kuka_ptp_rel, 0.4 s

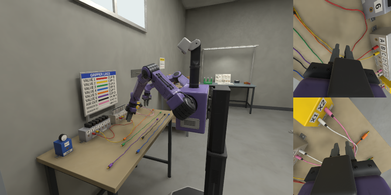R joints 127 46 29 77 -48 -69 72, 606 -439 82, 18 -14 -97, -61 -79 0, 22. L joints 137 -11 30 90 -31 -47 126, 558 24 83, 32 9 -94, 77 -60 21, 20. Torso joints 728. Base. Camera -59 986 521, 41 -89 -22, -91 -41 -2

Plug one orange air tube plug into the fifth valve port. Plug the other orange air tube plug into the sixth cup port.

R: PTP_REL {A1 2.94, A2 -1.15, A3 -5.98, A4 1.08, A5 0.99, A6 -0.17, A7 14.57}
L: PTP_REL {A1 2.72, A2 1.55, A3 -4.17, A4 4.54, A5 5.91, A6 -4.27, A7 8.02}
